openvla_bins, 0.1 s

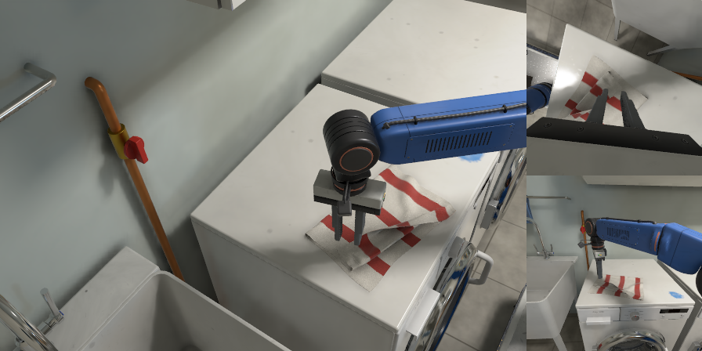R 180 127 1059, 11 67 73, -93 -20 32, 30. Camera 939, -10 -68 -73

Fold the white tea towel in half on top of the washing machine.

127 131 130 128 129 129 60
